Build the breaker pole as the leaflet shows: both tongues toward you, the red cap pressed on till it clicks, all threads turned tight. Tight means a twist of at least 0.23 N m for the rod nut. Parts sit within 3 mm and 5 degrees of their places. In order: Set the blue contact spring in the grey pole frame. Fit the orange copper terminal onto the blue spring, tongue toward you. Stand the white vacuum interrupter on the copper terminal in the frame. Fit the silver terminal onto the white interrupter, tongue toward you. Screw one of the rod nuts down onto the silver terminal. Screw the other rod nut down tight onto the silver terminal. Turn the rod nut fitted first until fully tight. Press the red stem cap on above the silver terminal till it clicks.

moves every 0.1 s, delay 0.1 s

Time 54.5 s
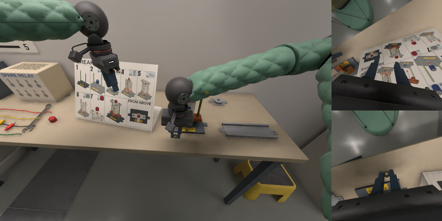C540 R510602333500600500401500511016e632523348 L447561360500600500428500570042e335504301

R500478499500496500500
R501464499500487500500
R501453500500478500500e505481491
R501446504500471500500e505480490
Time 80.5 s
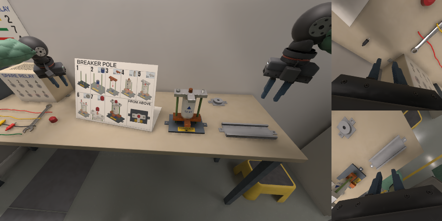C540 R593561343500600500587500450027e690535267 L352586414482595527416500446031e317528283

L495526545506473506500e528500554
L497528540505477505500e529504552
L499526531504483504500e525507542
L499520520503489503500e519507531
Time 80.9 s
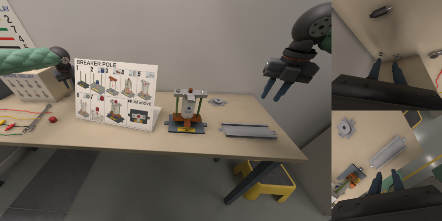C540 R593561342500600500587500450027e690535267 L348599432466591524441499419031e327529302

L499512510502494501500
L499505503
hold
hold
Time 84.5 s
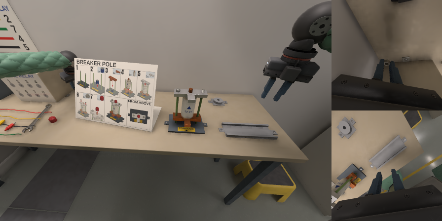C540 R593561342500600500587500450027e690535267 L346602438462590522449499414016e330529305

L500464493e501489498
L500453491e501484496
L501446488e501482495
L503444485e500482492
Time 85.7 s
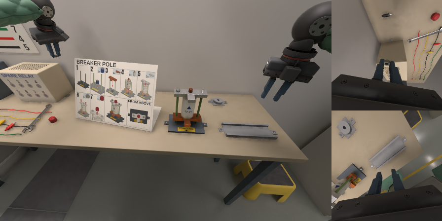C540 R593561343500600500587500450027e690535267 L362542416462590523449500414016e327507291

L548484472e508488505
L550490474e510490509
L552494474e511490511
L552498475e513490514
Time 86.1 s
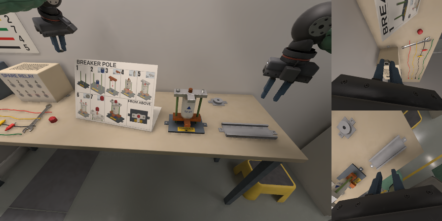C540 R593561343500600500587500450027e690535267 L383536405461589523449500414016e330502292

L554501475e515490516
L555503476e517489518
L553504478e518490520
L553505478e521489522
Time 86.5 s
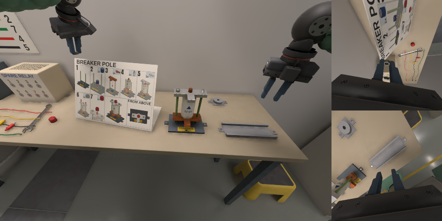C540 R593561343500600500587500450027e690535267 L407537394461589523449500414016e336497297

L553507479e523489523
L554507479500501499500e525489524
L554507480500502499500e526490525
L554507480500504499500e529490526
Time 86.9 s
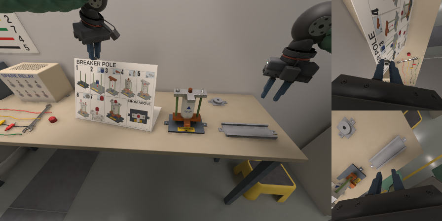C540 R593561343500600500587500450027e690534267 L431540385462590523448500415016e346491306

L553507482500505500500e531491527
L555507482500506500500e534491528
L554507483499506499500e536492527
L555507483499507499500e538492527
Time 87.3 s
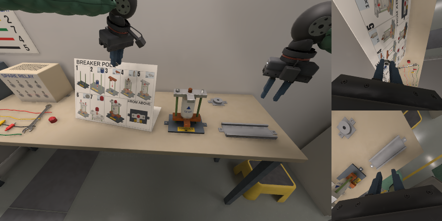C540 R592561343500600500587500450027e689534268 L455544377464589526441500419016e360486316

L554506484500507499500e540493527
L555505484500507499500e543493527
L556504485500508499500e546494526
L555503486500508500500e547495524
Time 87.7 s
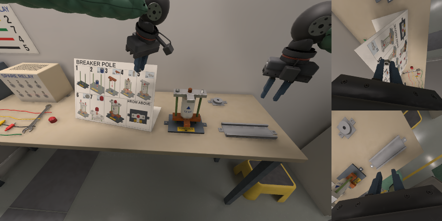C540 R592561343500600500587500450027e689534268 L479547371467590529433500426016e378481326

L555503486500507500500e549496524
L557503486501507499500e551497523
L556504486500507499500e552499520
L555505487500506499500e553501519
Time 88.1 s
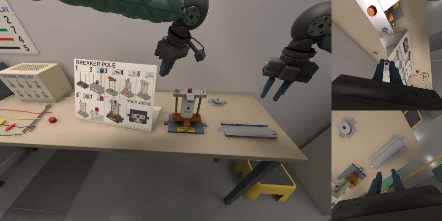C540 R592561343500600500587500450027e689534268 L504549365470590533425500434016e399479334

L555506488500506499500e555503518
L553508489500505500500e554503516
L545510490500504500500e548506513
L535510492501503499500e538507510
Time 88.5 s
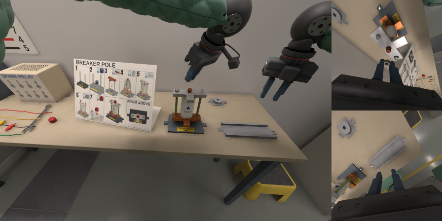C540 R592561343500600500587500450027e688534268 L528553360473590534420499440016e420479340

R498498499 L520509495
L509507497
L502506498
L500504499
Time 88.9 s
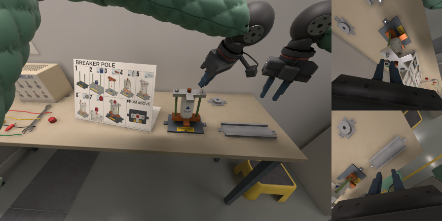C540 R591561343500600500587500450027e688533268 L536557358474590536419500441016e426480342

L500501499
hold
hold
hold
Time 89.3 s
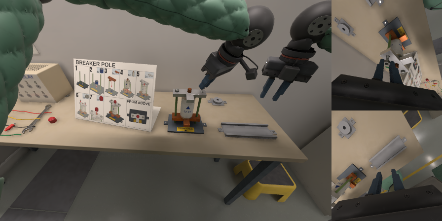C540 R592561343500600500587500450027e688534268 L536558358474590536419500441016e427480342

hold
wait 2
L498498499
hold
hold
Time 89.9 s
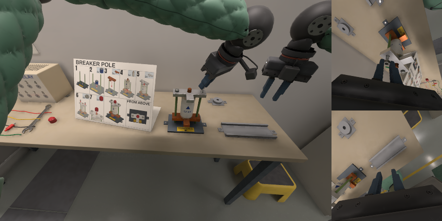C540 R592561343500600500587500450027e688533268 L536558358474590536419500441016e426480342

hold
L499500498
L500502498
L500503499
L499503499
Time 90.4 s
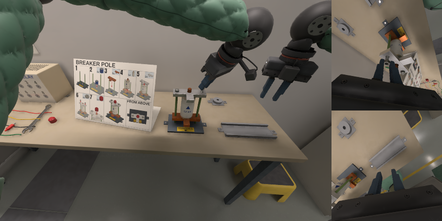C540 R592561343500600500587500450027e688533268 L536559358474590536419500441016e427481342

L499503499
L499503499
L499503499
L499504499
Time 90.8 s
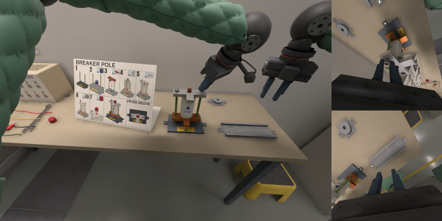C540 R591561343500600500587500450027e688533268 L536561358474590536419500441016e427482343

L499503499
hold
L499499499
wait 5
L499499499500500500511
hold
hold
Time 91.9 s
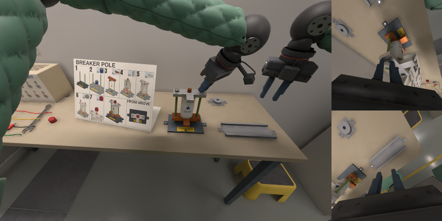C540 R592561343500600500587500450027e688533268 L536561358474590536419500441016e427482343

hold
L499498499
hold
L499499499496500498500
L499500499490500493500
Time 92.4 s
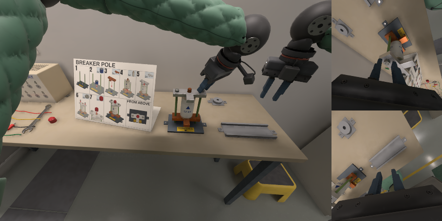C540 R591561343500600500587500450027e688533268 L536561358474590535419500441027e426483344

L499500499485500488500
L498500499480500485500
L499500498480500486473
L500500498485500489500
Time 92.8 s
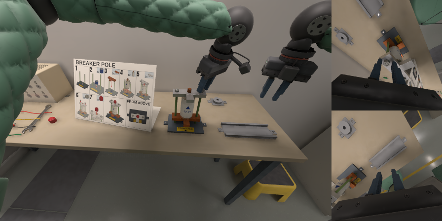C540 R591561343500600500587500450027e688533268 L536562358491599511419500441027e414498349

L501499498491500493500
hold
L500499498499500499500
hold
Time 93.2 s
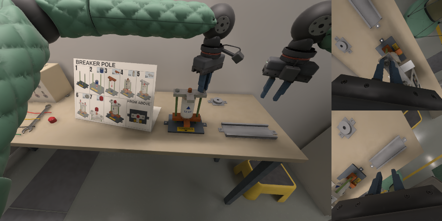C540 R592561342500600500587500450027e689534267 L536562358499600500419500441016e410503351

hold
hold
hold
L500499498500519500500e504510505
L500499498500539500500
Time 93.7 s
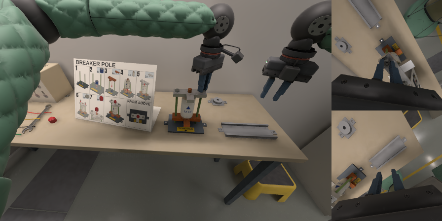C540 R592561342500600500587500450027e689534268 L536562358500600500417500444016e410504351

L500499498500550500500e502523509
L499499498500554500500
L499499498500557500500
L499499498499557500500e505525509
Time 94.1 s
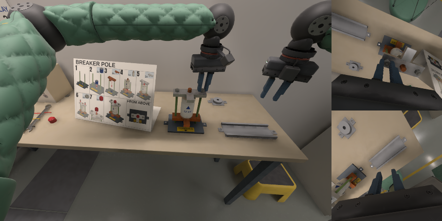C540 R592561342500600500587500450027e688534267 L536562358500600500401500516016e410513354

L499499498499557500500
L499499498500557500500e505522507
L499499498500557500500
L499499498500556500500
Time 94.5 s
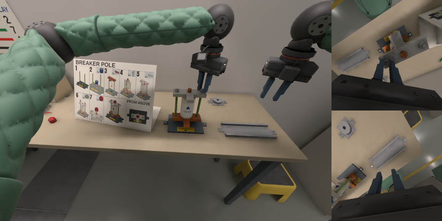C540 R592561342500600500587500450027e688534268 L536562358500600500448500585016e411522357

L499499498499556500500e506521506
L499499498499557500500
L499499498500556500500
L499499498500556500500e506517504
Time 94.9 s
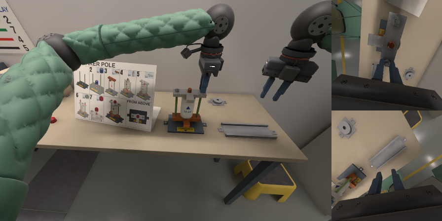C540 R592561342500600500587500450027e688534268 L536562358500600500530500595016e412530359

L499499498499554500500
L499499499499555500500
L499499499500553500500e505516503
L499499499500554499500
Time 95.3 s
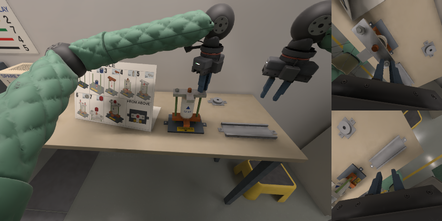C540 R592561342500600500587500450027e688534268 L536562358500600500590501543016e414535360

L499499499500553500500
L499499499500554500500e506515503
L499499499500553499500
L499499499500554500500
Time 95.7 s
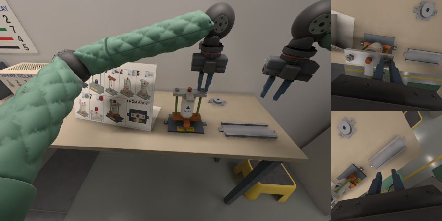C540 R592561342500600500587500450027e688533268 L536562358500600500594500465016e415541361

L499499499499554500500e506513502
L500499499499554500500
L500499499500545499511e504504501
L500499498500530499500e499490499
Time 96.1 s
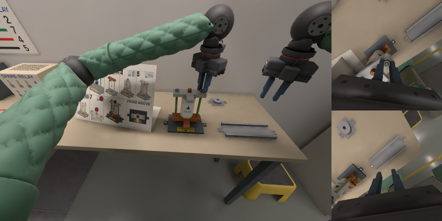C540 R592561342500600500587500450027e689533268 L536562358499600500540500409016e416544361

L500499498500515500500e496483498
hold
hold
L498499499500500499500
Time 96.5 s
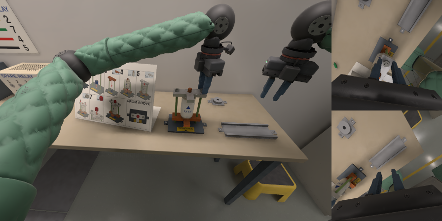C540 R592561342500600500587500450027e688534268 L536562358499600500521500402027e415539360

hold
L499499499500500500500
hold
hold
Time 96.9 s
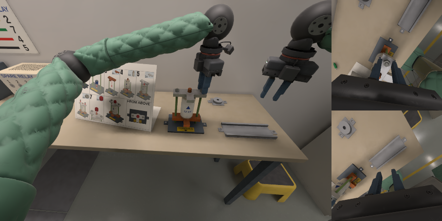C540 R592561342500600500587500450027e689534268 L536562358500600500521500402027e415539360

L499498499
hold
L499498499500489500500
L499499499500471500500
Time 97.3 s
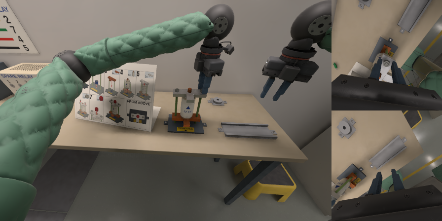C540 R592561342500600500587500450027e688534268 L536562358500600500527500404027e415539360

L499499499500455500500e500492499
L499498499500448500500
L499498499501445500500
L499499498501445500500e499487498
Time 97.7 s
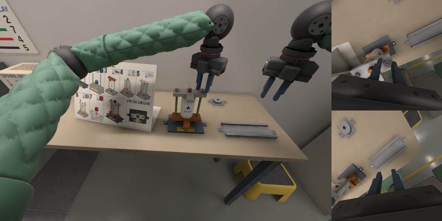C540 R592561342500600500587500450027e688534268 L536562358500600500585500447027e413534360

L499498498500444500500
L499498499500445500500
L499499499500443500500e501487498
L499498499500445500500
